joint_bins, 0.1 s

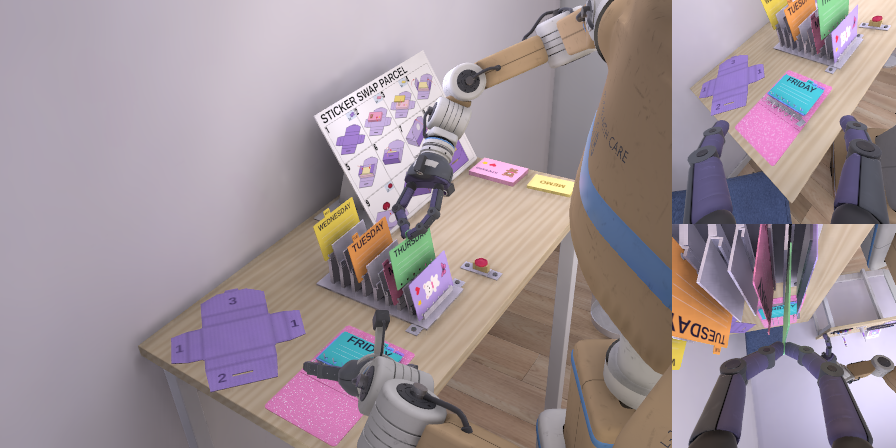R joints 1 67 -21 101 -44 21 -42, 342 -296 147, 32 76 -56, -83 51 22, 0, tips 0 -6 145, 0 6 146. L joints 26 21 -38 91 -53 -21 108, 406 16 121, 27 -75 -60, -96 -18 -21, 126, tips 0 75 146, 0 -74 147. Torso joints 608. Base. Camera 293 706 820, 15 -83 -54, -99 -11 -10

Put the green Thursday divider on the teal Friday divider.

117 130 139 132 137 135 138 0 128 128 128 128 128 128 128 128 128 128 128 128 128 255 128 128 128 128 128 128 128 128 128 128
